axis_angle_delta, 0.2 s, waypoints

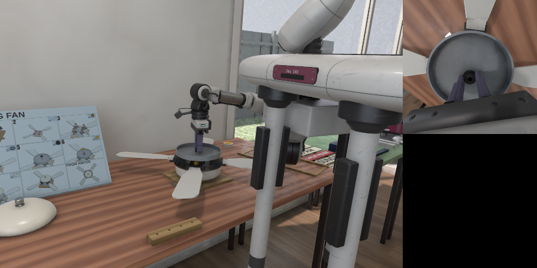R 535 181 133, 0 0 -100, 98 -17 0, 25. Base. Camera -510 637 490, 88 -39 -25, -40 -92 4

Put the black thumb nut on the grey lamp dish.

rotation: -0.16 0.21 -0.96 0.4; gripper: 1.6
base: 0.0 0.0 0.0
